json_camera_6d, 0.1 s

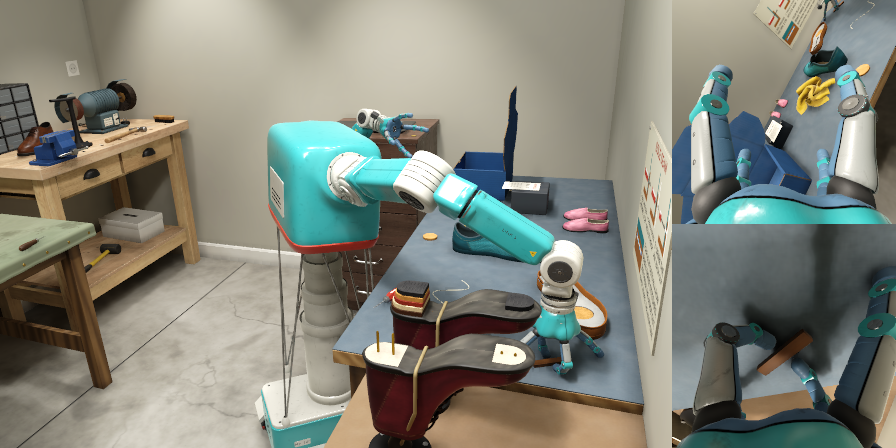R 413 269 1088, 5 93 37, 11 36 -93, 28, tips 0 -21 111, 96 0 108, 0 21 110, -96 0 109. L 245 -291 1880, 59 40 -70, -80 36 -47, 126, tips 0 73 123, 73 0 123, 0 -73 123, -73 0 123. Base. Camera 668, -6 -93 -36
{"right": {"position": [0.413, 0.269, 1.088], "rotation": [0.992, -0.089, 0.088, 0.114, 0.360, -0.926], "gripper": 0.028, "thumb": [0.000, -0.021, 0.111], "index": [0.096, 0.000, 0.108], "middle": [0.000, 0.021, 0.110], "ring": [-0.096, 0.000, 0.109]}, "left": {"position": [0.245, -0.291, 1.880], "rotation": [-0.061, -0.843, -0.534, -0.804, 0.359, -0.473], "gripper": 0.126, "thumb": [0.000, 0.073, 0.123], "index": [0.073, 0.000, 0.123], "middle": [0.000, -0.073, 0.123], "ring": [-0.073, 0.000, 0.123]}, "base": [0.000, 0.000, 0.000]}

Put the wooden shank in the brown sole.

{"right": {"position": [0.413, 0.272, 1.089], "rotation": [0.992, -0.087, 0.089, 0.115, 0.361, -0.926], "gripper": 0.018, "thumb": [0.000, -0.013, 0.112], "index": [0.096, 0.000, 0.108], "middle": [0.000, 0.013, 0.111], "ring": [-0.096, 0.000, 0.109]}, "left": {"position": [0.245, -0.291, 1.880], "rotation": [-0.061, -0.843, -0.535, -0.805, 0.358, -0.474], "gripper": 0.126, "thumb": [0.000, 0.073, 0.123], "index": [0.073, 0.000, 0.123], "middle": [0.000, -0.073, 0.123], "ring": [-0.073, 0.000, 0.123]}, "base": [0.000, 0.000, 0.000]}
